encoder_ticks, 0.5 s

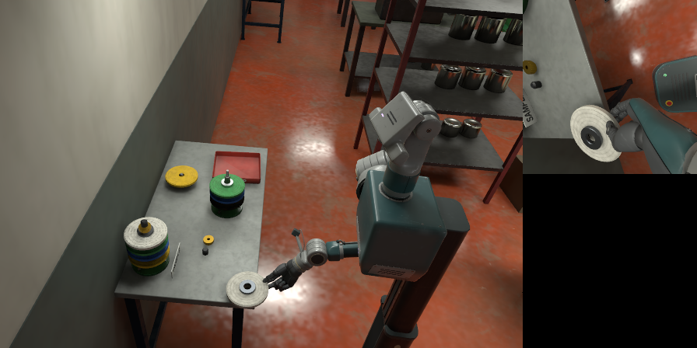R joints -37 3 -5 117 8 -40 141, 343 -105 54, 83 49 -25, -6 -37 -93, 7, tips 21 61 113, 21 86 126, 3 80 126, -10 40 66, -21 39 60. Torso joints 854. Base. Camera 321 766 1246, 6 -78 -63, -99 -12 6
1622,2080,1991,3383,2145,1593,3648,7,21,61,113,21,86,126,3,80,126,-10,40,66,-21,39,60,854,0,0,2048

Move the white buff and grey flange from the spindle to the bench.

1627,2078,1981,3302,2121,1711,3644,0,23,79,97,21,72,126,4,70,125,-10,41,66,-21,39,59,855,0,0,2048
